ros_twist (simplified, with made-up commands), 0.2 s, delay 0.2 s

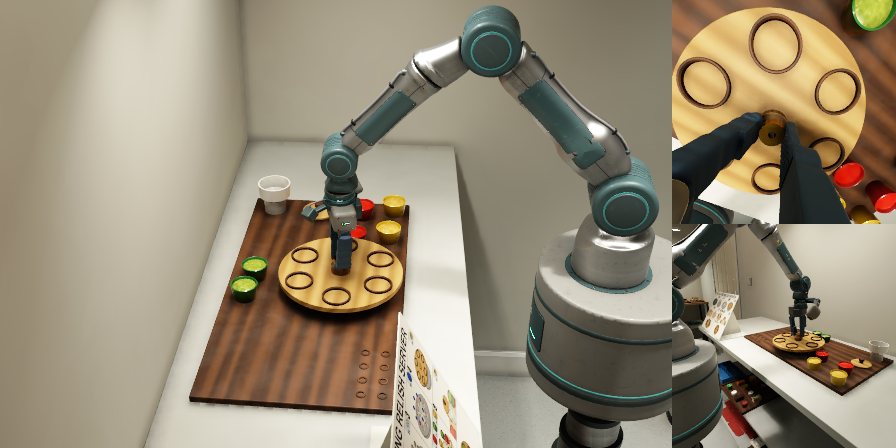R 592 -38 952, 2 -6 -100, 31 -95 6, 28. Base. Camera 414 1546 2026, 10 -84 -53, -99 -11 0

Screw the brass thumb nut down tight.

twist: {linear: {x: 0.002, y: -0.004, z: 0.000}, angular: {x: 0.00, y: 0.01, z: -0.01}}
gripper: {position: 0.038}
cmd_vel: {linear: {x: 0.000, y: 0.000}, angular: {z: 0.00}}
